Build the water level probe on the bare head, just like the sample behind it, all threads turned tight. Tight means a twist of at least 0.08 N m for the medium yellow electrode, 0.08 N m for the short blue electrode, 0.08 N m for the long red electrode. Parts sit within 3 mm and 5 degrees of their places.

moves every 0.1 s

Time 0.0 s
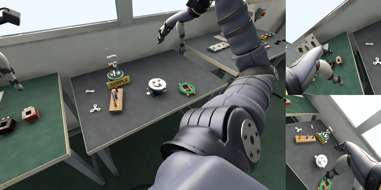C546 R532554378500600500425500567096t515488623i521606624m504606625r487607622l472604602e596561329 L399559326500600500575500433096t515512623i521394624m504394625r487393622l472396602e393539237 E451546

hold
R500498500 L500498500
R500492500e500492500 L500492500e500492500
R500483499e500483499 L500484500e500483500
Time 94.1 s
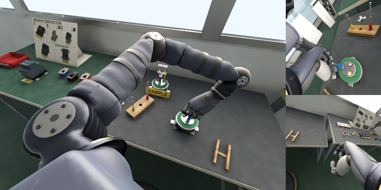C547 R624590203483597520576500565011t517528606i518566608m506543574r490540566l479539559e567503128 L556614327500600500595500531013t518473607i517433607m506456570r490459561l479460555e509546347 E550547

L500500500501500500500m500500505r500502503
L500501500503501501500r500502503l500501504
L500503500506503501500r500501503l500500502
L500506499509504502500r500500502e509495494
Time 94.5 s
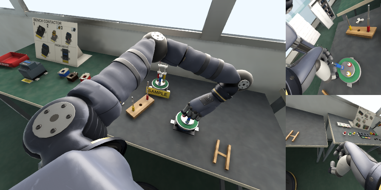C547 R624590203483597520576500565011t517528606i518566608m506543574r490540566l479539559e567503128 L556615327499600507596499528013t517473607i517433607m507456574r490461564l478461559e510546347 E550547

L500508499513505503500
L500509499515506503500r500499501
L500509499515507503500r500499501
L499510499514506503500
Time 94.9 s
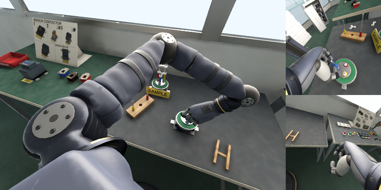C547 R624590203483597520576500565011t517528606i518566608m506543574r490540566l479539559e567503128 L556619328496596529598499518013t517473607i517433607m507456574r490460565l479461560e517545342 E550547

L499512499513506503500r500500501
L500515500510505503500
L500517500506503502500
L499518500503501501500e506507495
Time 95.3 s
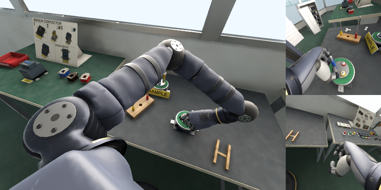C547 R624590203483597520576500565011t517528606i518566608m506543574r490540566l479539559e567503128 L556626328495591541599500512013t517473607i517433607m507456574r490460566l479461560e522548338 E550547

L500515500
L500509500
L500505499
hold
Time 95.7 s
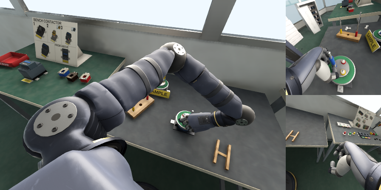C547 R624590203483597520576500565011t517528606i518566608m506543574r490540566l479539559e567503128 L556630328494591542599500512013t517473607i517433607m507456574r490460566l479461560e524550337 E550547

hold
hold
Lt500495500i500505500
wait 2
Lt500501500i500505500
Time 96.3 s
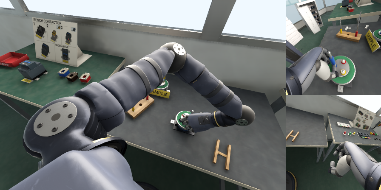C547 R624590203483597520576500565011t517528606i518566608m506543574r490540566l479539559e567503128 L556630328495591542599500512007t517469607i518437608m507456574r490460566l479461560e524550337 E550547

Lt500503499i501505500
Li501505500
Lt500499499i500501499
Lt501492497i501506496m500500499r500500498l500500498
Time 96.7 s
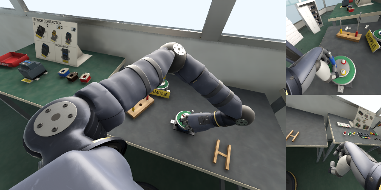C547 R624590203483597520576500565011t517528606i518566608m506543574r490540566l479539559e567503128 L556630328495591542599500512008t517471606i518441608m507456574r490460566l479461560e524550337 E550547

Lt501485495i502512493m500500497r500500497
Ll501500497
L499500501500503500500t501493497i502508496m500500497r500500497
L499500501500509500500t501495497i501507496m500500497r500500497l501499498
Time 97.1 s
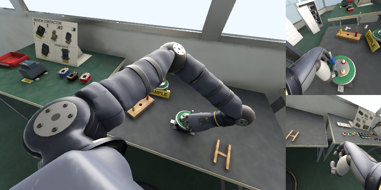C547 R624590203483597520576500565011t517528606i518566608m506543574r490540566l479539559e567503128 L556630328495591542599500511004t517468606i518441608m507456571r490460563l479461557e523550337 E550547

L499501501500515500500t501495497m500500497r500500497l501500498
L498501501500517500500t500493496i502509495m500500497r500500497l500500498
L498500502500517500500t499495497i502508496m500500497r500500497l500500498
L499500502500517500500t499493496i502509495m500500497l500500498
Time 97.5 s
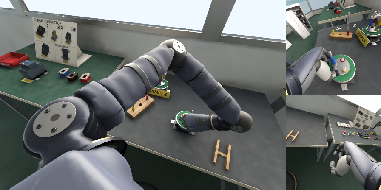C547 R624590203483597520576500565011t517528606i518566608m506543574r490540566l479539559e567503128 L556630328506591542599500487004t519468606i519441608m507456567r491460559l479460554e523548338 E550547

L499500502500517500500t499491495i502511494m500500497r500499498l500499498e498491501
L499500502500517500500t499489494i502512493m500500497l500499498
L500500502500517500500t499488492i502513492m500499498
L500500502500517500500t499486491i503515491r499499499l500499499
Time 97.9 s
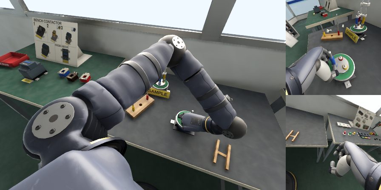C547 R624590203483597520576500565011t517528606i518566608m506543574r490540566l479539559e567503128 L556630328516591539592500462004t520467606i519441607m507456563r491459557l479459552e522545338 E550547

L500500502500517500500t499487492i502514492l500499499
L499500502500516500500r499499499
L499500501500517500500t498488493i502513493r500499499
L500500501500517500500t498487492i502514492r500498499
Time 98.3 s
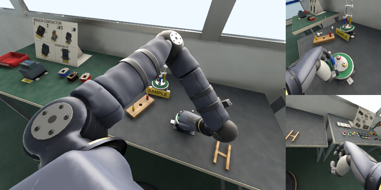C547 R624590203483597520576500565011t517528606i518566608m506543574r490540566l479539559e567503128 L556630328525591534579500439004t520468607i518441607m507455563r490458556l478458551e520542340 E550547

L500500501500514500500t498486491i503515492
L500500501500508500500
hold
hold
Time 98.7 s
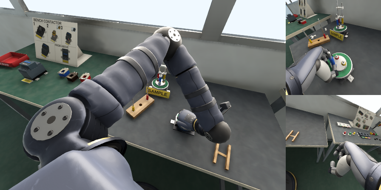C547 R624590203483597520576500565011t517528606i518566608m506543574r490540566l479539559e567503128 L556630329530591530571500429005t519467607i519441608m507455563r490457556l478458551e518540340 E550547

hold
Lt499491495i501510495
Lt500498499i500502499
Lt500501500i500499500
Lt500503500i500497500
Lt499504501i500496500
Lt499504500i500496500
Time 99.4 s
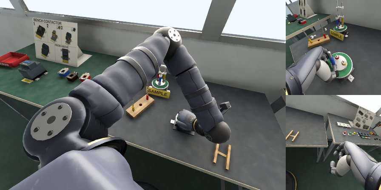C547 R624590203483597520576500565011t517528606i518566608m506543574r490540566l479539559e567503128 L556630328529591530571500429009t519470607i519438608m507455563r490457556l478458551e518540340 E550547

Lt500502499i500497500m500501502r500501501l500501501
Lt499500499i499498500m500501505r500501502
L500499499m500502507r500502506l501502505e501496499
L498496498m500501507r500501504l501501504
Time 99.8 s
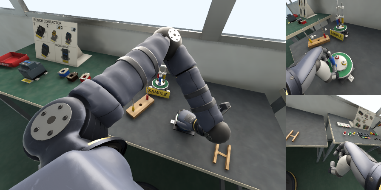C547 R624590203483597520576500565011t517528606i518566608m506543574r490540566l479539559e567503128 L556630328530591530571500429011t518472607i518435608m507456568r490458558l478459553e519540340 E550547

L495492495m499500506r500501507l501501506
L491487492500499500500
L487484490500497499500r500501504l500501504
L485486492500494500500m500500501
